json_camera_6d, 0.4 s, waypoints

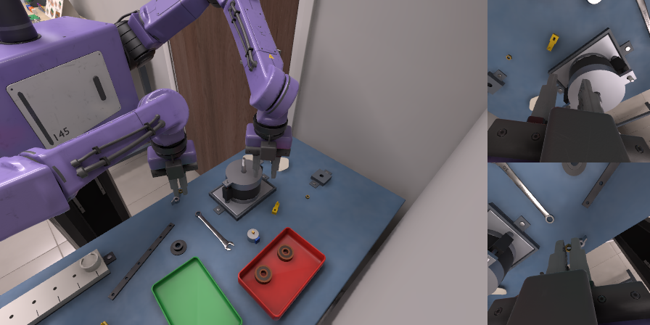R -152 62 595, -2 73 68, -96 18 -23, 9. L 51 20 602, -2 71 71, -100 -7 4, 32. Base. Camera 544, 1 -73 -68
{"right": {"position": [-0.152, 0.062, 0.595], "rotation": [0.287, 0.656, -0.699, -0.958, 0.177, -0.227], "gripper": 0.009}, "left": {"position": [0.051, 0.020, 0.602], "rotation": [-0.078, 0.703, -0.707, -0.997, -0.066, 0.044], "gripper": 0.032}, "base": [0.000, 0.000, 0.000]}

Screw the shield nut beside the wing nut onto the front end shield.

{"right": {"position": [-0.046, 0.017, 0.588], "rotation": [-0.251, 0.657, -0.711, -0.968, -0.185, 0.171], "gripper": 0.000}, "left": {"position": [0.175, 0.062, 0.664], "rotation": [0.821, 0.399, -0.408, -0.571, 0.551, -0.609], "gripper": 0.032}, "base": [0.000, 0.000, 0.000]}
